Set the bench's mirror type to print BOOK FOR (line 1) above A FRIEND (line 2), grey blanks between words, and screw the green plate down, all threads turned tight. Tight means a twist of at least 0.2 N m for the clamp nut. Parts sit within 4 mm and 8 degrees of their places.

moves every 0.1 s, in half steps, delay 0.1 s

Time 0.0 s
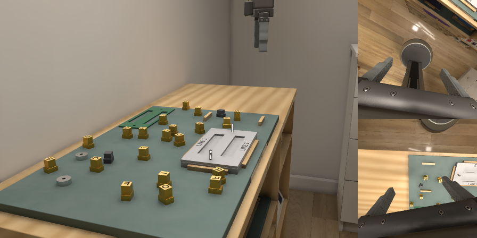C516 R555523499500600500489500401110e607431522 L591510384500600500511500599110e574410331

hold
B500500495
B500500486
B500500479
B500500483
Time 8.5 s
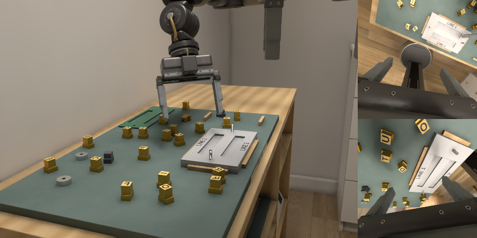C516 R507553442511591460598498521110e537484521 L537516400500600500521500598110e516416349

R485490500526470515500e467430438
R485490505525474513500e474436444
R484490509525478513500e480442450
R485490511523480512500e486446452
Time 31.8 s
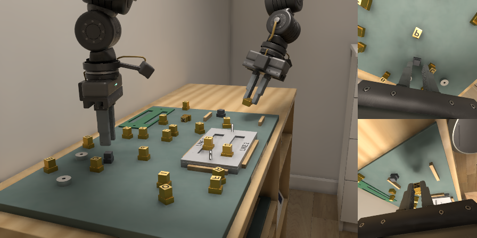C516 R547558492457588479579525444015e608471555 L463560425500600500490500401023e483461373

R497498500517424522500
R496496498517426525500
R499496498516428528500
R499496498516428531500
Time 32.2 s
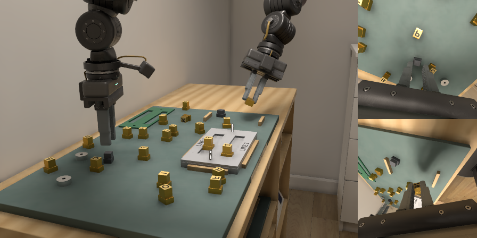C516 R547557492459584464589545505015e617474557 L463560425500600500490500401023e483461373

R502498499515428533500e518506501
R500498500515430536500
R497496500515430539500
R499496498513432540500
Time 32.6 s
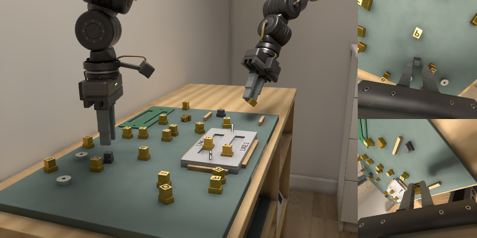C516 R547557492461579454564560548015e620475557 L463560425500600500490500401023e483461373

R499496498514434542500
R498496501514436545500
R500498500512436546500
R499496498512438549500e501502502
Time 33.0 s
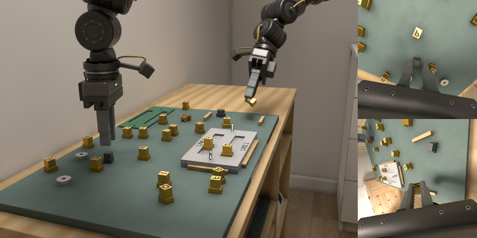C516 R546556492463573442512565575015e623478558 L463560425500600500490500401023e483461373

R497496500512440552500
R497496500511442554500
R500496500510444556500
R500496500509446558500
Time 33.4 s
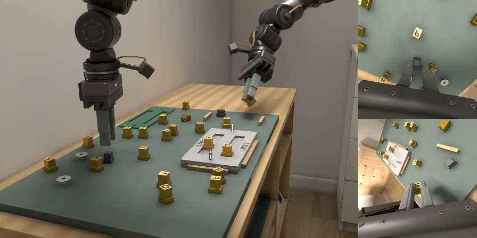C516 R546555492465565432454551572015e623479558 L463560425500600500490500401023e483461373

R500496500511448560500e492502503
R499494498509450561500e496512501
R497498500506454558500
R500524500505472536500
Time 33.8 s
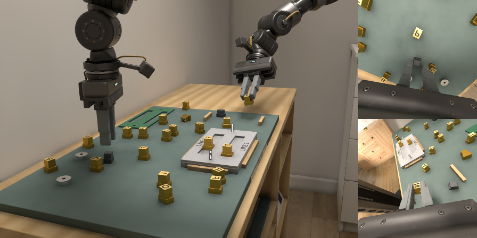C516 R545554492467555423414516548015e622481558 L463560425500600500490500401023e483461373

R501546502
R502548499
R500538500500500500500
R500524500
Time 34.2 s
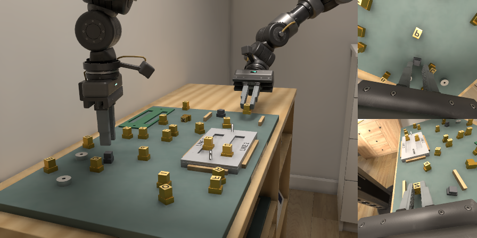C516 R545563492469551420407501537015e619487557 L463560425500600500490500401023e483461373

R500510500
R500504500
R500502500500500500513
hold
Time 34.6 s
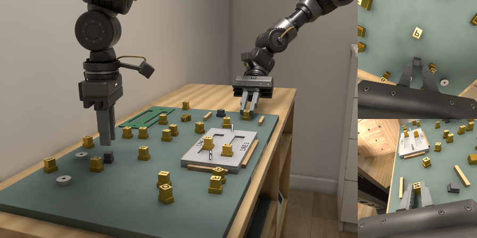C516 R545565492469551420407500537015e618488557 L463560425500600500490500401023e483461373

hold
hold
R502496503
R512482526
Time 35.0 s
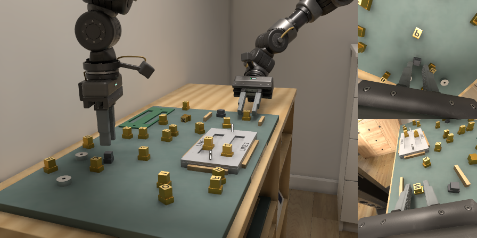C516 R545566492469551420407500536028e618488557 L463560425500600500490500401023e483461373

R518466547
R515454536
R506454511504500499500
R497474492527500489500
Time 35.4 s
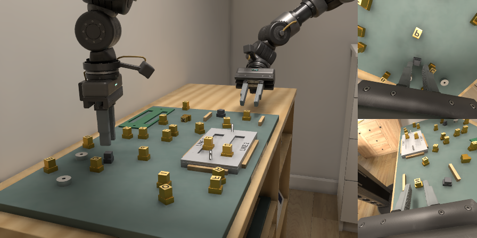C516 R548559499468551420407500537028e624484558 L464560425500600500490500401023e483461373

R493496485550498480495
R492506483562498475500
R495506486563500474500e399432479
R496504488565500476500e375422465
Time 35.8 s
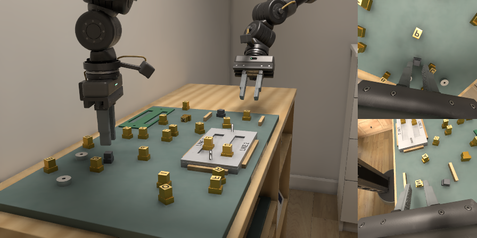C516 R547557497477577440407500536026e617474557 L463560425500600500490500401023e483461373

R497502490566500475500
R497500490566500475500
R496500491560500477500
R497510492539500485500
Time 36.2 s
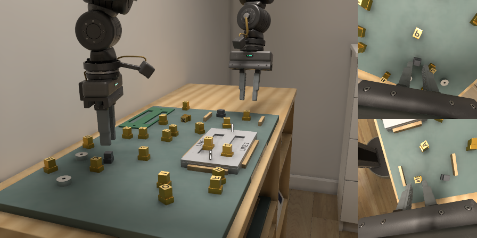C516 R547557495493598483407500537023e587458546 L464560425500600500490500401023e483461373

R500518497
R504516502
hold
hold
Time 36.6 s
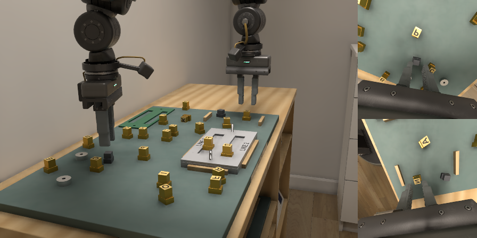C516 R546560494500600500407500537023e573456536 L464560425500600500490500401023e483461373

hold
hold
hold
R501518502 L503516500500498500500
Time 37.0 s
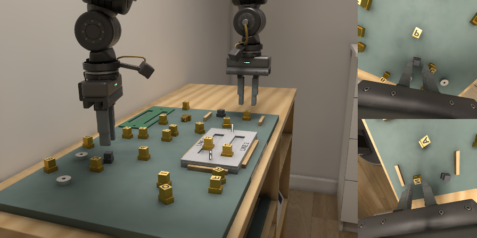C516 R546560494500600500407500537023e573456536 L463560425500600500490500401023e483461373

R500532500 L503532500500496500500
R499532498e494540505 L502534499
R497524500e499538508 L499526498
R500516500500500500500 L500516500
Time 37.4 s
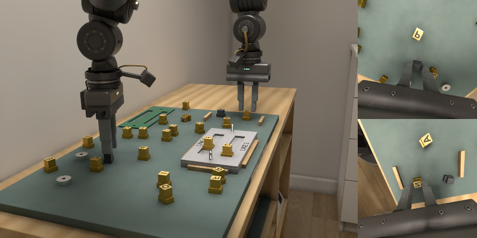C516 R546566494500600500407500537023e572463538 L464566425500600500491500400023e482465374

R503508500500500500477 L501506502500500500477
R502504499
hold
hold
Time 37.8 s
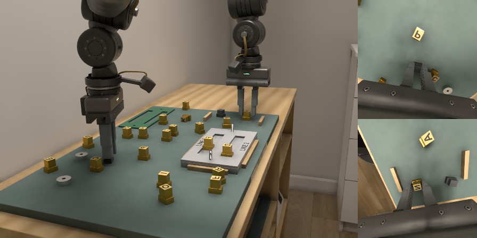C516 R546567494500600500407500537016e572464538 L464567425500600500491500400015e482466375

R500494500 L500496500
R500466500 L500468500
R499440496 L506440501500496500500
R494442472499500498500 L529442505499480498500
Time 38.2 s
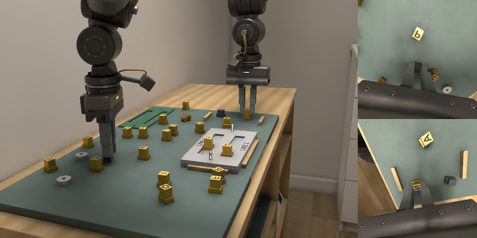C516 R546563494500600500407500537015e573459538 L463563425500600500492500400015e483462373

R486460448 L558460511499462496500
R480482437499500496500 L585480518498442494500
R481494442 L604490524495426494500e504504515
R490498464 L616494527492420493500e507506525
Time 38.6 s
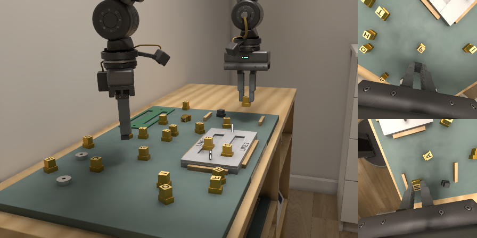C516 R543555484502600499407502537015e567456531 L475555427502600500519499402015e483460372

L622492528492418493500
L623496529491418494500e512514542
R501500502 L617502529491422494500e519504551
L597508522491432494500e517508545
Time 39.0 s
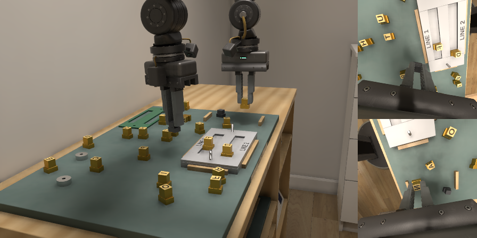C516 R542555480502600499407502537015e564456528 L501554433507600497572493431015e485462379

L571510514494450495500e511516531
L539510508498472497500
L512510503
hold
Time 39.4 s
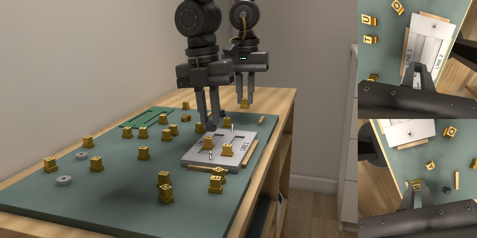C516 R542555480502600499407502537015e564456528 L517556437511599496592488463015e488464387

hold
hold
L499512498
L499524498
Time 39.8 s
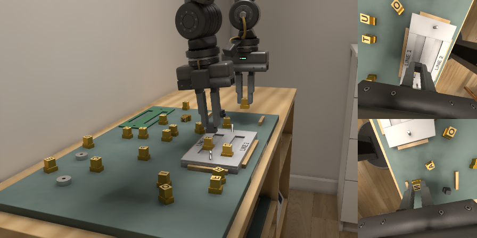C516 R542555480502600499407502537015e564456528 L517556437511599496592488463015e488465387

L499528498
L499524498
L500516497
L500510497
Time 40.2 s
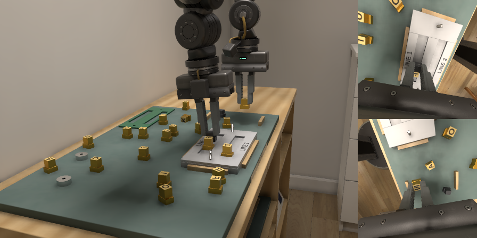C516 R542555480502600499407502537015e564456528 L516562436511599496592488463015e487469387

L497506500
L496504501
L499504498502500506500
L499504498504500512500
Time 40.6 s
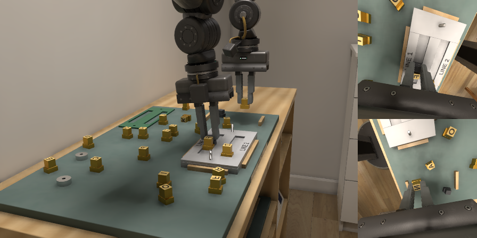C516 R542555480502600499407502537015e564456528 L516564436511599496592488463015e487470387

L500504497504500515500
L500502497505500514500
L502502499504500509500
L502502499501500504510
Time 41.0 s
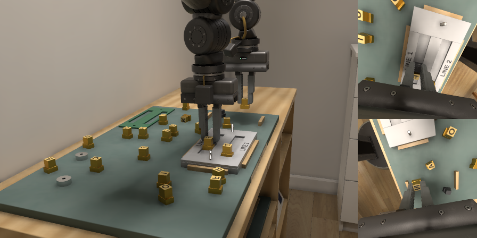C516 R542555480502600499407502537015e564456528 L516564436502600499593498463015e488469388

L500502500500500500508
hold
hold
L502494499
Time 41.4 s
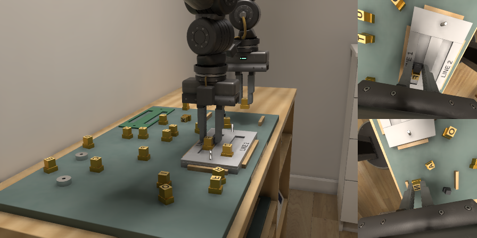C516 R542555480502600499407502537015e564456528 L516565436500600500593500463023e488470388

L502472499
R499498496 L496454498500498500500
R491492472499500498500 L474462492500488500500
R482488441499500496500e460486450 L443480485500474500500
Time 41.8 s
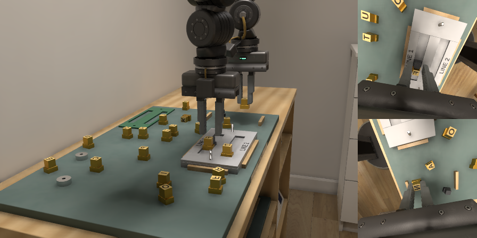C516 R542555480502600499407502537015e563456528 L516559435500600500593500463023e488466387

R470488407499500496500e441486422 L411492472500460500500e481490449
R461488384499500496500 L388494465500450500500
R461492374498500494500 L380494465500446500500
R463498375498500494500 L382498467500446500500e486494453
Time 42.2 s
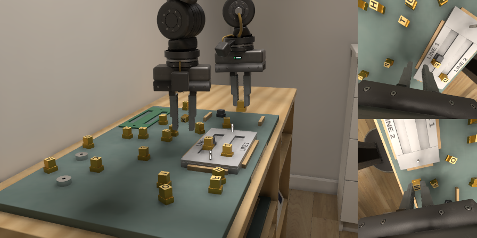C516 R535553458506600498407506537015e548454507 L495556430500600500600500496023e482464373

R465504378496500495500 L383502469500446500500e493488468
R466510383496500495500 L381502470501446502500e493500475
R470512402496500495500 L382504467500446503500e494512482
R479512426 L382508467498446501500e496520495
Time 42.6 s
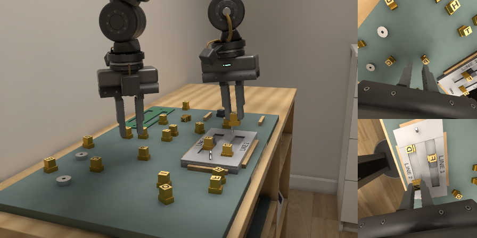C516 R528554435510599497408511537015e540457489 L472556424501600500595499531023e481463368

R490508460 L381510470500446500500e499528511
L388512472500448503500e501530522
R501504504 L407512478500456503500e505530534
R500506503 L432512484500468503500
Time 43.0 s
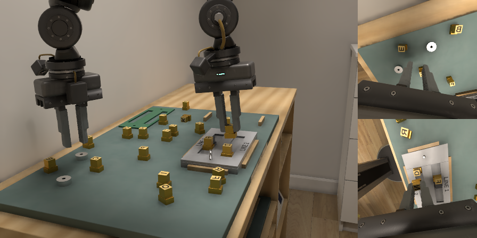C516 R525556425511599496408512537015e537460479 L444559416501600500572499570023e481470372

R500504500 L463508491500482503500
L488504497
hold
hold
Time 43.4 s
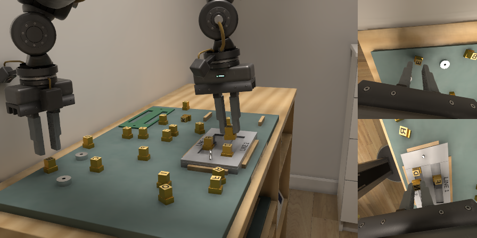C516 R525556425511599496408512537015e537460479 L437560414500600500563500578023e482472375

hold
hold
hold
hold
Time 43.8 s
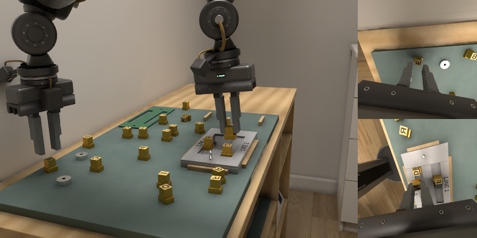C516 R525556425511599496408512537015e537460479 L437560415500600500563500577023e482472375

L501500502
hold
hold
hold
R499512498 L502508499
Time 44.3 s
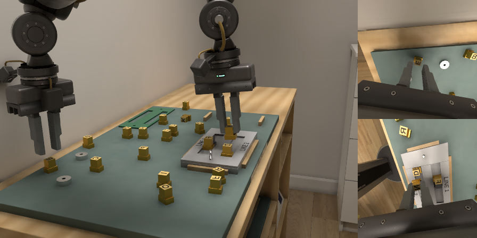C516 R525556425511599496408512537015e537460479 L437560415500600500563500577023e482473376

R498524497 L502516499
R498528497 L501518502
R499524498 L501516502
R499516498 L501514502
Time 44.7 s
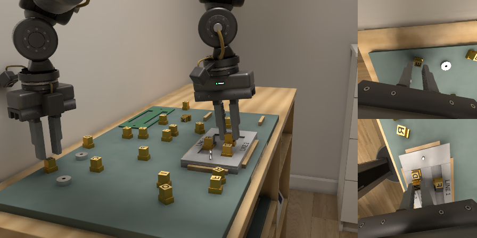C516 R524561424511599496408512537015e536464478 L437563415500600500563500577023e482475376

R499510498 L501512502
R497506500 L502510499499500498500
R497504500 L502508499
R499502498502500506500 L501508502
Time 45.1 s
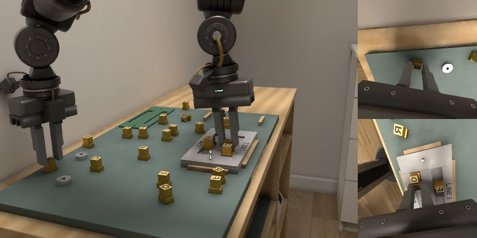C516 R524564424511599496408512537015e536466478 L437566415500600500563500577023e483477377

R499504498504500512500 L500506500
R500504497505500514500 L500504500
R502502499505500514500 L499504498
hold
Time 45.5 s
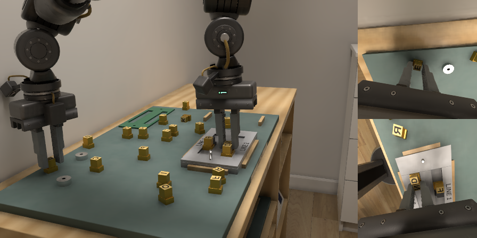C516 R524564424503600499407503537015e536465476 L437567415501600499563500577023e483478378

R502502499501500504510 L500500500500500500477
R502502499501500502508
R502500499500500500500
R500500500
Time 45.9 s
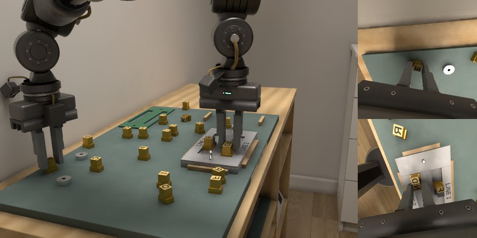C516 R524565424500600500407500537023e536465475 L437567415501600499563500577015e483478378

R500496500 L500496500
R500474500 L500468500
R499454506 L503440500500504500500
R493460530500502500500 L517440502500524500500
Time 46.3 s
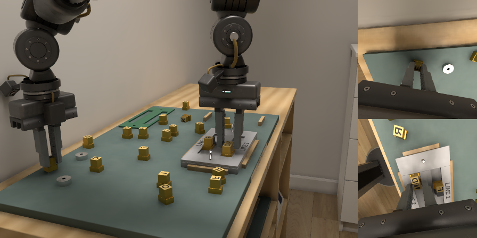C516 R524562423500600500407500537023e536463476 L437565415501600499563500577015e482476377

R486478561500504500500 L535460506502546499500
R474490595500506500500 L549482508500568497500
R465494620500506500500e527484588 L560494512499586496500e500462477
R464498628502508499500 L565498513499594496500e502460483
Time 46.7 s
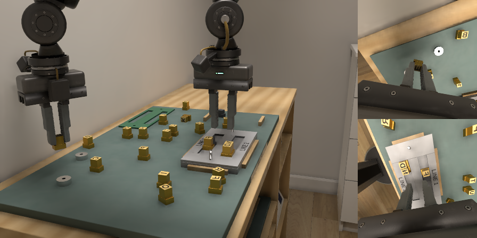C516 R521556436500600500408500540023e539458487 L444556416501600500585500553015e481467371

R466498627500508500500 L568498511500596497500e503464488
R466502627500508500500 L570498509500596497500e505468494
R466506627500506500500 L567498509501594494500e504480495
R464512628500506500500 L566496510501594494500e502486496
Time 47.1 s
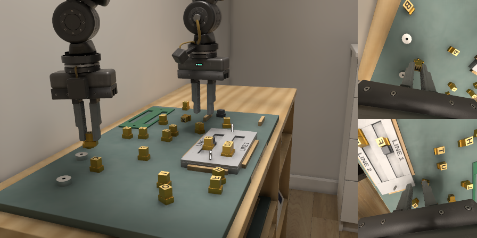C516 R513556464500600500411500545023e547456505 L458556418502600499599498483015e482459369

R463514624502508499500 L566494510502594496500e504480499
R472514602503506500500 L567494512504594495500e508476507
R480512576501504502500 L568494511504596495500e511474514
R489508538 L567494509504596495500e512474516
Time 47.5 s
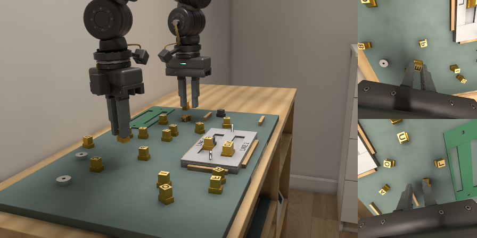C516 R506559490501600500413501549023e552459516 L473555420504600498563496422015e483455369

R497504512 L568496511504596495500e511480517
R500500500 L566498510505594494500e505494514
L566498510505594494500e505496514
L568500511506596495500e510490520
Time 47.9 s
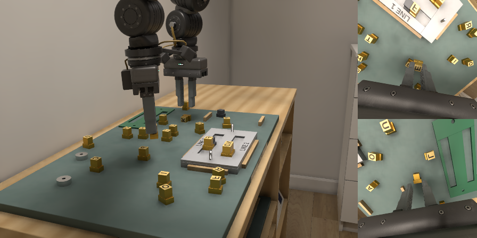C516 R504560495500600500413500550023e553460517 L488554423506600497495497400015e485451372

L570498512506596495500e514484525
L568498511506596495500e516486531
L567500512508596494500e517486532
L567502512507596492500e517486532
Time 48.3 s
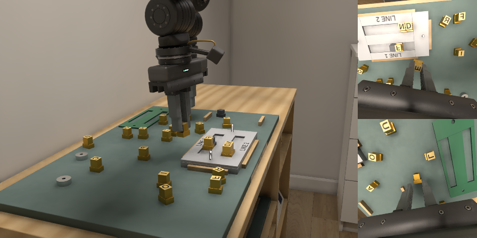C516 R504560495500600500413500550023e553460517 L502554425507600497430503429015e488448377

L567502509507594492500e518490534
L567502509508594494500e520492535
L566502510510592493500e522490536
L554504509508578494500
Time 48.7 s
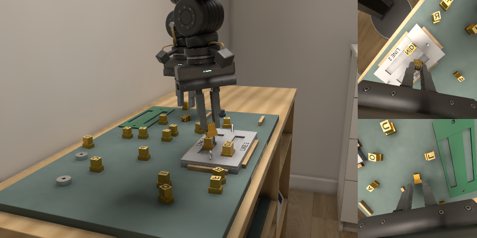C516 R504560495500600500413500550023e553460517 L519555427510599496401510502015e493445387

L539506505506556495500
L522506503503532498500
L506506501
L500504500
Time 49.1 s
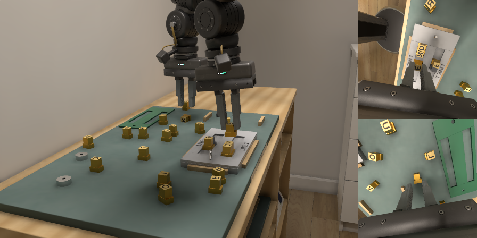C516 R504560495500600500413500550023e553460517 L526556428511599496408512537015e495445391

L500502500
hold
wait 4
L499498498
hold
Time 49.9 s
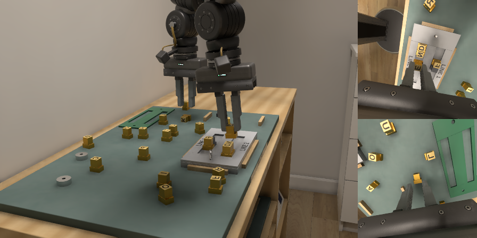C516 R504560495500600500413500550023e553460517 L526557428511599496408512537015e495445391

hold
hold
R499498498509502496505 L503512500
R498498497520502487500 L504524499
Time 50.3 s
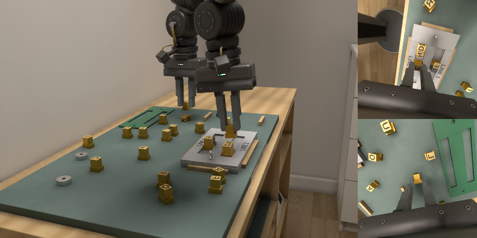C516 R504560495501600501413500550023e553460517 L526557428511599496408512537015e495445390

R495496494542502473500 L502528496
R494494492560502464500 L498524494
R492488486562502465500 L496516495
R493488488551502474500 L499510496
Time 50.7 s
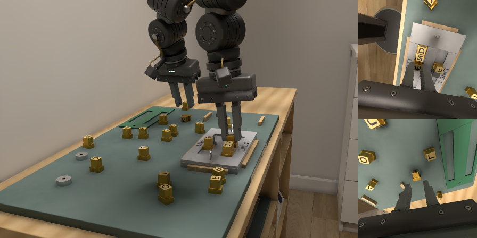C516 R503559494524590537415501552028e537464482 L526563428511599496408512537015e494451392

R497508492529502485500 L500506500
R502530499 L498504504
R502538503 L500504503502500506500
R498536501 L500506500506500511500
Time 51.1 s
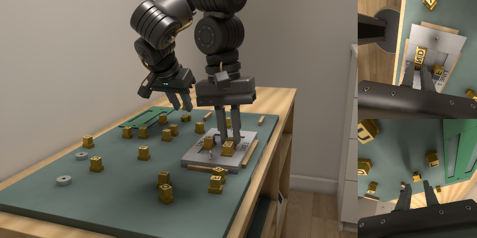C516 R503564493530583547415500553028e534475468 L526564428509599497408510537015e494451393

R499528498 L502504496505500514500
R500522497 L502502496505500514500
R500514500 L503502498503500508500
R501510502500500500472 L502502499500500503510
